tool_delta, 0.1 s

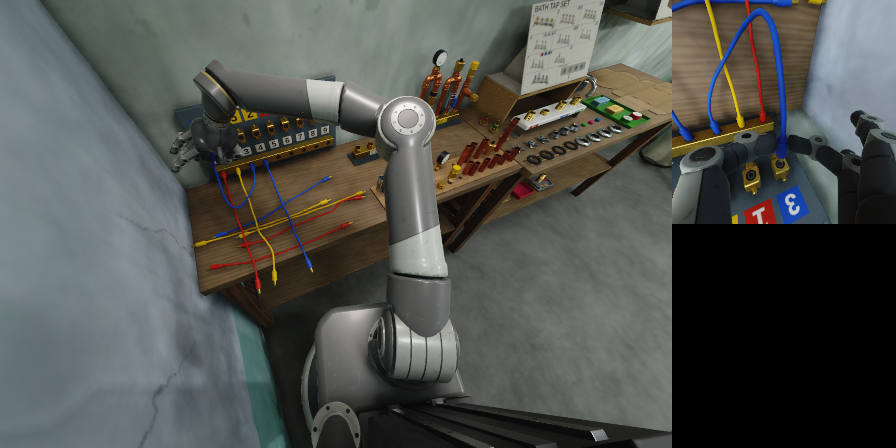R -383 498 575, -49 85 17, -83 -40 -38, 9, tips 0 -19 157, 30 95 176, 0 13 159, -30 94 177. Base. Camera 691, 0 83 56, 100 0 0

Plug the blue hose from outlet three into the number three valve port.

R479499515499505499491t500505498i500499501m500491495r500499500 B500500500
